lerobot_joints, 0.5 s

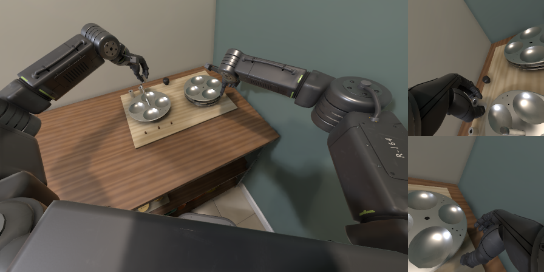R joints 87 13 -95 71 52 -71 91, 659 -11 79, 6 16 -99, 94 -35 0, 60, tips 13 4 105, 18 76 106, 3 76 105, -10 76 102, -23 77 91. L joints 73 58 -66 89 66 -65 24, 618 328 132, 1 1 -100, -100 10 -1, 12, tips 13 -26 104, 20 -50 104, 6 -52 105, -9 -35 47, -18 -35 43. Torso joints 665. Base. Camera 125 11 502, 55 7 -83, 13 -99 0
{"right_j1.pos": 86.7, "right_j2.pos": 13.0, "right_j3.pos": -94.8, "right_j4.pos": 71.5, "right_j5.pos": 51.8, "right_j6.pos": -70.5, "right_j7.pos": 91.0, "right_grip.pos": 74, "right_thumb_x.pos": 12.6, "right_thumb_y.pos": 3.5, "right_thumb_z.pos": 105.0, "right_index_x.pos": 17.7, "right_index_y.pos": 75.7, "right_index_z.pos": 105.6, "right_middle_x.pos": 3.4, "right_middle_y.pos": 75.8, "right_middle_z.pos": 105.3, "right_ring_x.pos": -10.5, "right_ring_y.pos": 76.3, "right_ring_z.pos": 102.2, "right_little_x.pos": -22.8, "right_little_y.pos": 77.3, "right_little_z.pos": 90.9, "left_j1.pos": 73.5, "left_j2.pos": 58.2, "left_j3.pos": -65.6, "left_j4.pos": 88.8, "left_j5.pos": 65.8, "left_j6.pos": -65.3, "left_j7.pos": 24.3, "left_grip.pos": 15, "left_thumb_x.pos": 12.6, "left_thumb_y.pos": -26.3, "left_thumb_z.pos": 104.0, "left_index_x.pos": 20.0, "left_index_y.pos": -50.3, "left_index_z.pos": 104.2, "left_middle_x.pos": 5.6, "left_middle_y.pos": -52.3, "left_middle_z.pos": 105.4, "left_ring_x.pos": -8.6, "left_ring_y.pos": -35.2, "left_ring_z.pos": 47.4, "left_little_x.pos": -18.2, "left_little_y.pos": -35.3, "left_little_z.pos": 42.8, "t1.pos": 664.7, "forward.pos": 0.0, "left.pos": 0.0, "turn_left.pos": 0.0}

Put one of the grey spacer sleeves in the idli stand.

{"right_j1.pos": 86.7, "right_j2.pos": 12.9, "right_j3.pos": -94.8, "right_j4.pos": 71.3, "right_j5.pos": 51.8, "right_j6.pos": -70.5, "right_j7.pos": 91.0, "right_grip.pos": 74, "right_thumb_x.pos": 12.7, "right_thumb_y.pos": 3.3, "right_thumb_z.pos": 104.9, "right_index_x.pos": 17.6, "right_index_y.pos": 76.2, "right_index_z.pos": 105.6, "right_middle_x.pos": 3.4, "right_middle_y.pos": 75.2, "right_middle_z.pos": 105.3, "right_ring_x.pos": -10.5, "right_ring_y.pos": 76.5, "right_ring_z.pos": 102.2, "right_little_x.pos": -22.7, "right_little_y.pos": 77.4, "right_little_z.pos": 91.2, "left_j1.pos": 75.7, "left_j2.pos": 65.2, "left_j3.pos": -62.4, "left_j4.pos": 103.7, "left_j5.pos": 69.9, "left_j6.pos": -72.9, "left_j7.pos": 28.6, "left_grip.pos": 0, "left_thumb_x.pos": 12.8, "left_thumb_y.pos": -37.2, "left_thumb_z.pos": 101.0, "left_index_x.pos": 19.5, "left_index_y.pos": -47.2, "left_index_z.pos": 103.0, "left_middle_x.pos": 4.7, "left_middle_y.pos": -45.3, "left_middle_z.pos": 102.4, "left_ring_x.pos": -8.8, "left_ring_y.pos": -35.2, "left_ring_z.pos": 47.4, "left_little_x.pos": -18.0, "left_little_y.pos": -35.5, "left_little_z.pos": 42.4, "t1.pos": 664.7, "forward.pos": 0.0, "left.pos": 0.1, "turn_left.pos": 0.0}
